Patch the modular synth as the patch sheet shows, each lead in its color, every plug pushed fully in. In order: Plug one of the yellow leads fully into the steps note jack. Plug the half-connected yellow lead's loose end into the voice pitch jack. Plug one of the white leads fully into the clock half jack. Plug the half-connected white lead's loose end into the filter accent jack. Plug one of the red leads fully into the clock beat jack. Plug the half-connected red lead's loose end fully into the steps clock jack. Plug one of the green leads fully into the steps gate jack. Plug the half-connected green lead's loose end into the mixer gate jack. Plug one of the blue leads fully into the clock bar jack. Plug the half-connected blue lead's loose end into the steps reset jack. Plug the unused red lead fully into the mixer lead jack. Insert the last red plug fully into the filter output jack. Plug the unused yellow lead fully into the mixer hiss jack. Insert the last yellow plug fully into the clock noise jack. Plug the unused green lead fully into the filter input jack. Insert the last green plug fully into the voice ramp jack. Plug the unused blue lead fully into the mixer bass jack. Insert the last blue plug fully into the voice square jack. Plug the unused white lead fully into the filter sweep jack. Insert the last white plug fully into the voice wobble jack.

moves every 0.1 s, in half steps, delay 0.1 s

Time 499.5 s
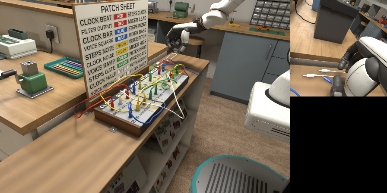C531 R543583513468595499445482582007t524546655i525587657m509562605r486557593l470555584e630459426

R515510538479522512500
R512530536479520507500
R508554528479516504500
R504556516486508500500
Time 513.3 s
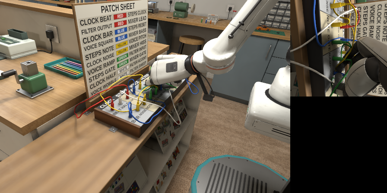C531 R523594426500571571400500500000t523554654i526579658m509564590r486561580l469559573e615461399

hold
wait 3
R506506503t504516492i503484490r500499501
R506504503t503507496i502493494m500499506r500500504l501498505
R504502504t502496500i500505498m500496509r500495508l502497510
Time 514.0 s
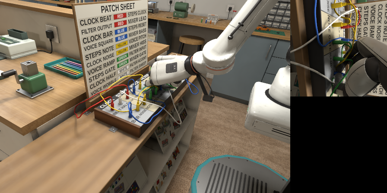C531 R523594426499571571400500499000t522554654i526579658m509564590r486561580l469559573e615461399

Rt502491501i499508499m500499508r500498507l501498507
Rt502490502i499509500m500500505l500499503
Rt501491501i499508501m500500503r500500503l500500503
Rm499500503r500500503
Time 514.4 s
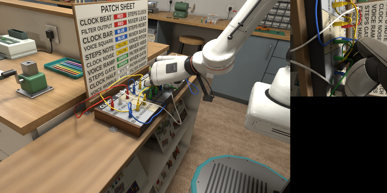C531 R523594426500571571400500500005t524547655i525586656m509562599r486558588l469556581e615461399

Rt501496500m499500503r500500503
Rt501498500m500500503r500500503l501500502
Rm500500503l501499501
R503498500t500497500i499503500m500501503r500499502
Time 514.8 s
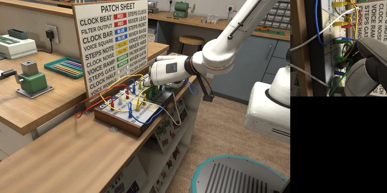C531 R523594426500571571400500500012t525542655i525590656m509561603r486558592l470556584e615461399

R503488492500498503500r500499502
R503476486500496506500t500498500
R505466485498496507500
R505460485497496508500i500498500
